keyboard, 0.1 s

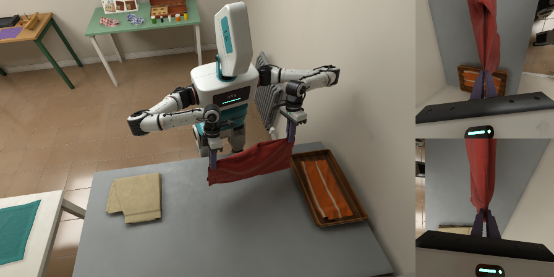R -12 812 423, -2 93 -37, 27 -35 -90, 9. L 363 811 556, 12 94 -32, -28 34 90, 5. Base. Camera 1143, -3 82 58, 100 4 0

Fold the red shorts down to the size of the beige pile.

R> x4 B -6 0 3.3
